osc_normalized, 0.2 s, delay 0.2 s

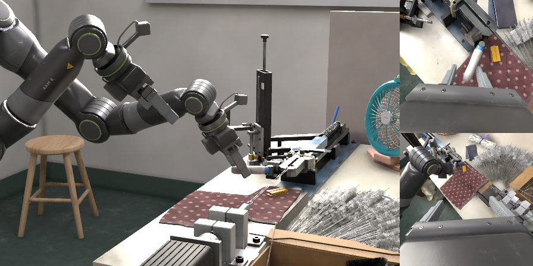R 614 130 273, 37 57 -73, 80 -60 -6, 110. L 680 409 78, 36 34 -87, 69 -72 0, 47. Camera 1244 -1006 549, -42 88 -24, 90 43 -1

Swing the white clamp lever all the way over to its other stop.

[0.001, -0.002, 0.000, 0.000, 0.000, -0.001, -1.00, 0.000, 0.060, 0.004, -0.002, 0.002, -0.149, 0.15]
